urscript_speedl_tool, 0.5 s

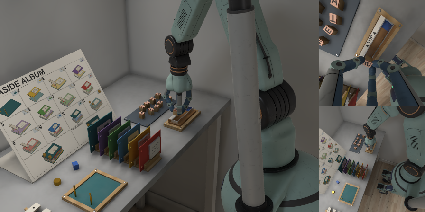R 56 708 1210, 1 100 0, 84 -1 -54, 14, tips 0 -28 146, 7 5 147, -8 5 147. Base. Camera 779, -1 49 87, 100 2 0

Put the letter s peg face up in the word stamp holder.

speedl(in_tool([0.001, -0.002, 0.019, -0.07, 0.00, 0.04]), a=5)
rq_move(255)
set_thumb([0.000, 0.000, 0.000])
set_index([0.000, 0.000, 0.000])
set_middle([0.000, 0.000, 0.000])
set_base([0.000, 0.000, 0.000])
